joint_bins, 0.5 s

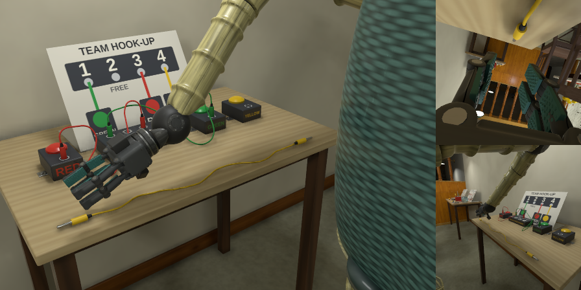R joints 107 -5 51 107 -47 24 152, 531 419 76, 2 93 -38, -100 3 0, 46. Torso joints 588. Camera -206 616 513, 73 -53 -43, -60 -80 -1

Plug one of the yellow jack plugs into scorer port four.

117 133 132 124 123 121 121 54 128
